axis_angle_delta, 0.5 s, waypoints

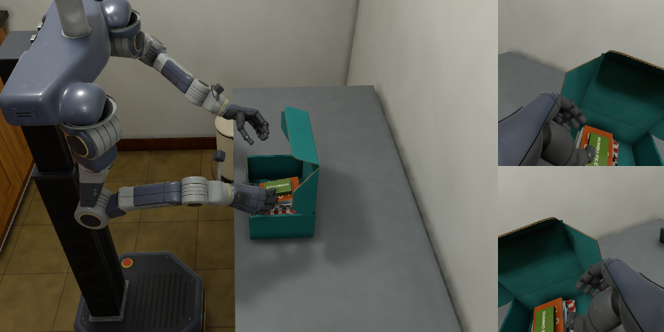R 481 -117 1001, 37 72 -58, 89 -45 1, 36, tips 15 21 124, 21 72 126, 4 73 125, -12 73 121, -28 75 109. L 475 110 999, 39 -71 -59, -87 -49 0, 36, tips 15 -21 124, 21 -72 126, 4 -72 125, -12 -73 121, -27 -75 109. Base. Camera 415 -1113 2044, 2 72 -69, 100 -3 0

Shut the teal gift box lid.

right position: -0.1 -1.3 0.3; gripper: 3.8; thumb: 0.0 0.1 0.0; index: 0.0 0.0 0.0; middle: 0.0 0.0 0.0; ring: 0.0 0.1 0.0; little: 0.0 -0.1 0.0
left position: 0.0 1.3 0.3; gripper: 3.8; thumb: 0.0 0.1 0.0; index: 0.0 0.0 0.0; middle: 0.0 -0.1 0.0; ring: 0.0 -0.1 0.0; little: 0.0 -0.1 0.0
base: 0.0 0.0 0.0
